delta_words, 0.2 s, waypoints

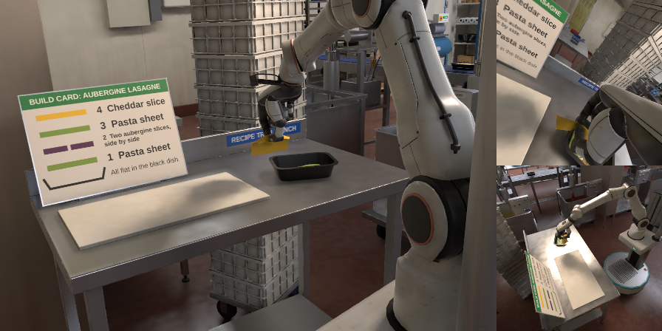R 50 361 1338, -2 100 6, -31 -7 95, 0, tips 24 54 154, 26 77 156, 9 64 89, -15 61 79, -31 59 72. Camera 1387, -1 31 95, 100 5 0

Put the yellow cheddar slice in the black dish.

R right 34 down 1 away 38 tipaway 1 cw 4t501504499i500496498m500500500r500500500l501500500
